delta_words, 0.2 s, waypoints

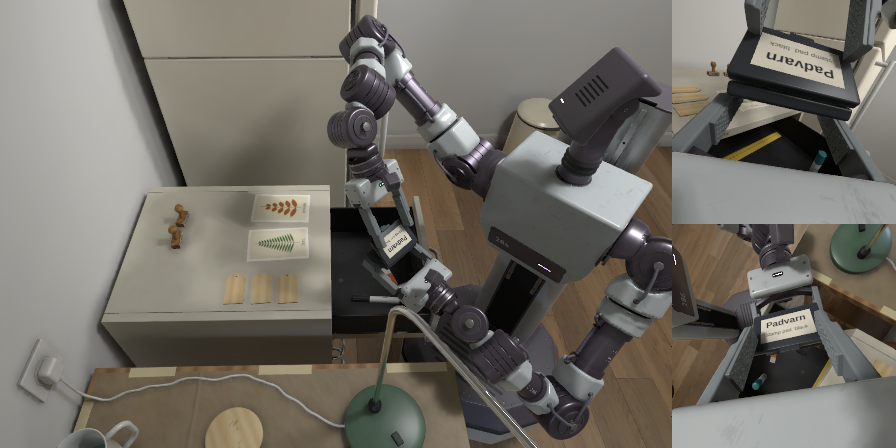R 120 684 574, 39 82 -41, -72 0 -70, 72. L 107 755 585, -69 -13 71, 71 0 70, 94. Camera 1664, 0 75 66, 100 0 0

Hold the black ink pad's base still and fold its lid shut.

R left 9 down 27 away 10 tipaway 0 L right 0 tipaway 0 close 10
